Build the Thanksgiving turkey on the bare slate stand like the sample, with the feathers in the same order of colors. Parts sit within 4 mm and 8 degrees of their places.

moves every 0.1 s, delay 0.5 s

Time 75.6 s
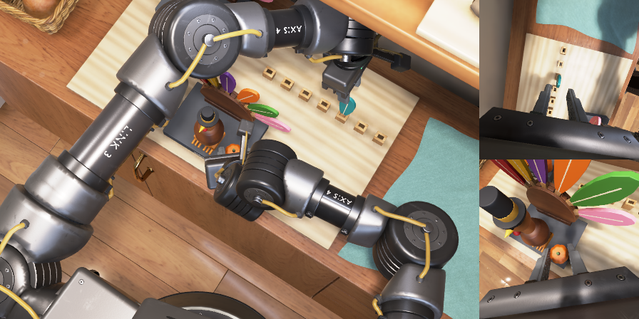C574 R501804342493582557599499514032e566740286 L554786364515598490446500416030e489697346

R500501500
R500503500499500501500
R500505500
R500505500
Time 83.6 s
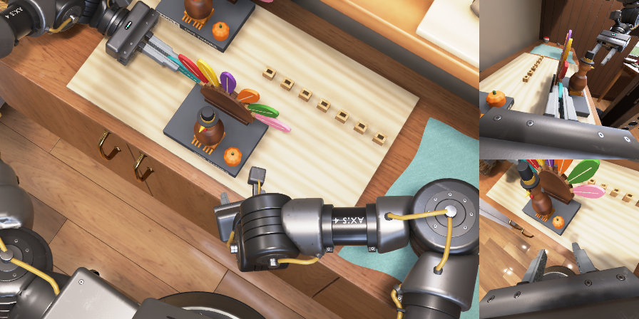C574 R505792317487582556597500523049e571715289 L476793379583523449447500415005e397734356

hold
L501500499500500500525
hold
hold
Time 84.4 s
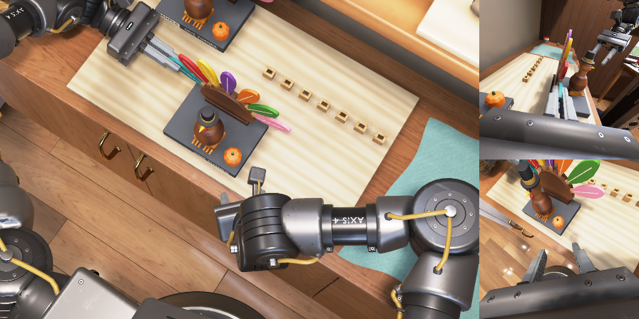C574 R505792317487582556597500523049e571715289 L477793379583523449447500415005e397734356

L479494513501499501500
L473493517501498503500
L472494516502495507500
L475495513503491511508
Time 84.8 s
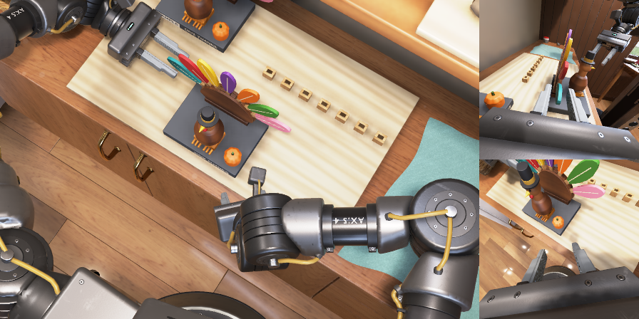C574 R505792317487582556597500523049e571715289 L477793379583523449447500415030e397734356

L477496506503489513500
L479497500503488514516
L481499496504488514500
L484500492504488514509
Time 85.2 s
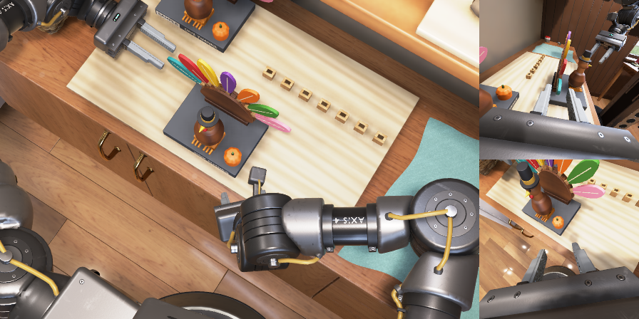C574 R505792317487582556597500523049e571715289 L468791385583526451449500414030e394729355

L486501490504489514500
L487502488504489515508
L488502487504489514500
L488502487504488514508
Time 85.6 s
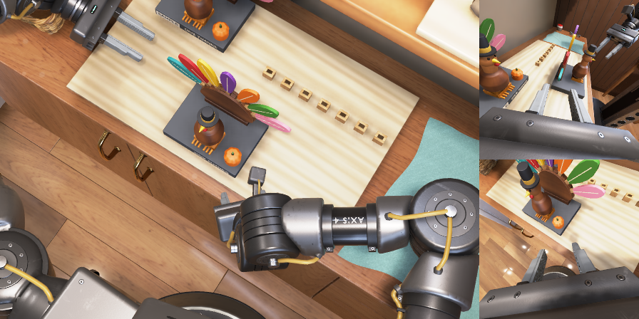C574 R505792317487582556597500523049e571715289 L459789387583543465464495407046e381720350

L486503488503488514500
L484503489503488514500
L482503491503490513500
L481502493503491511500
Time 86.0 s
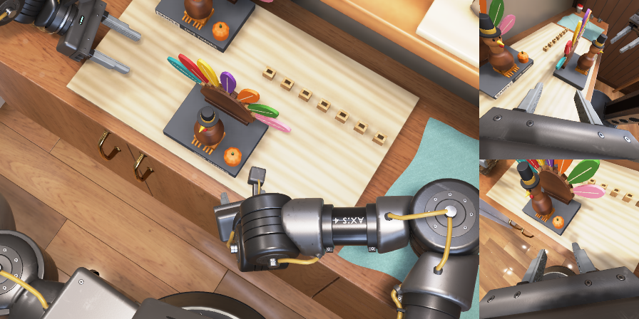C574 R505792317487582556597500523049e571715289 L453790383578559479478495403062e372716344

L483501495502493508500
L487500497501496505500
L493500498501498503500
hold
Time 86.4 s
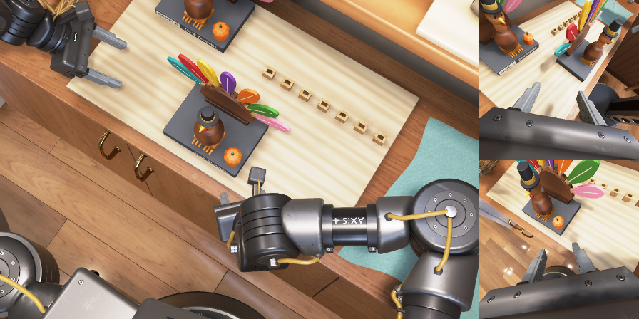C574 R505792317487582556597500523049e571715289 L448791378567574495496497400070e364714336

L500500500
hold
hold
hold
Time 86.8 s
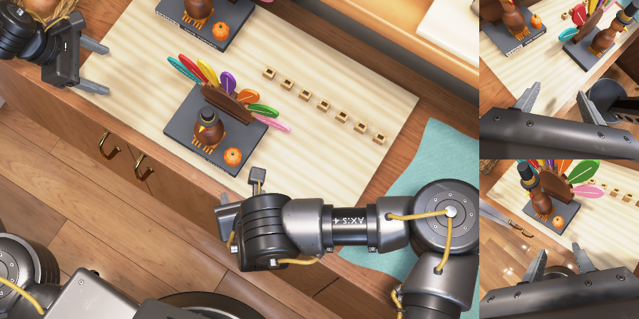C574 R505792317487582556597500523049e571715289 L441792376558581504506500400070e359713331

hold
hold
hold
hold
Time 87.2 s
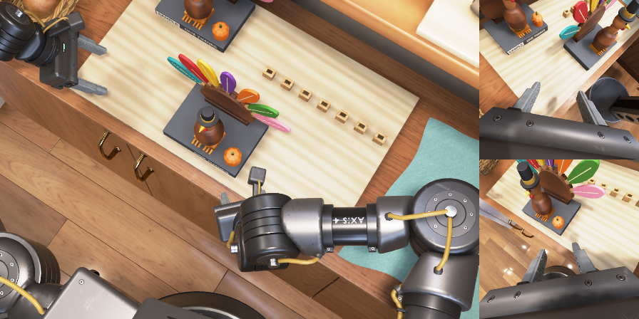C574 R505792317487582556597500523049e571715289 L440792376557582505507501400070e359713331

hold
hold
hold
hold
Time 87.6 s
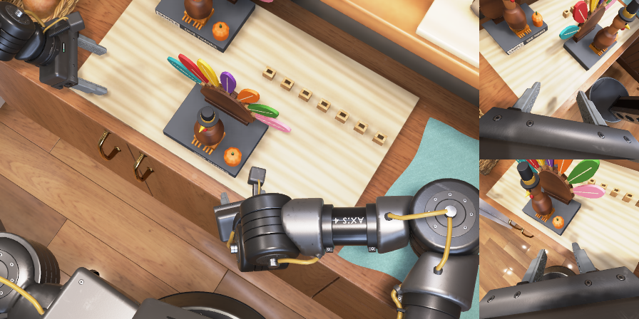C574 R505792317487582556597500523049e571715289 L440792376557582505507501400070e359713331

hold
hold
hold
hold
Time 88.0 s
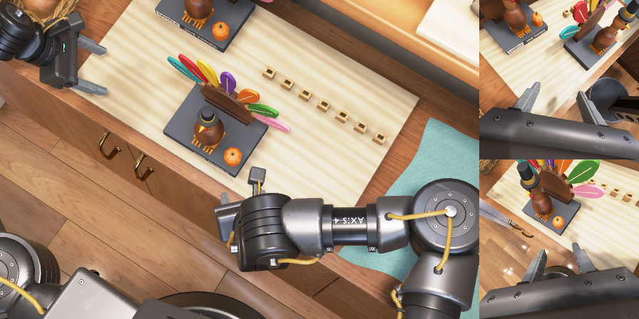C574 R505792317487582556597500523049e571715289 L440792376557582505507501400070e359713331

done
